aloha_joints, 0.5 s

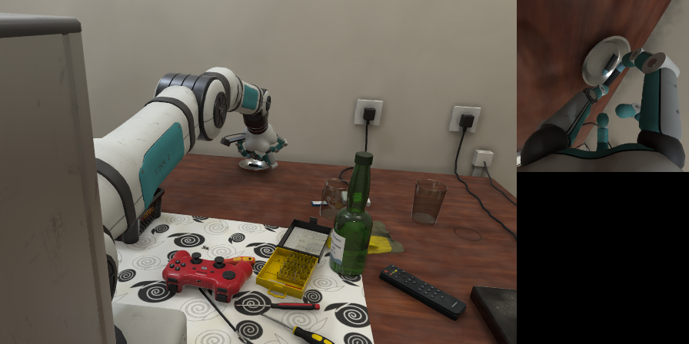R joints 9 70 35 2 40 25, 943 -136 51, 58 -7 -81, 65 -56 51, 21, tips 0 2 145, 54 -18 147, 16 22 108, -16 22 108, -26 -8 108. Torso joints 524. Camera -200 -212 466, 92 7 -38, 9 -99 5
[0.159, 1.225, 0.606, 0.032, 0.689, 0.444, 0.14, 0.000, 0.002, 0.145, 0.054, -0.018, 0.147, 0.016, 0.022, 0.108, -0.016, 0.022, 0.108, -0.026, -0.008, 0.108, 0.524]

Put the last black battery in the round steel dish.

[0.159, 1.359, 0.434, 0.029, 0.732, 0.448, 0.13, -0.003, 0.000, 0.146, 0.042, -0.014, 0.146, 0.016, 0.022, 0.108, -0.016, 0.022, 0.108, -0.026, -0.008, 0.108, 0.524]
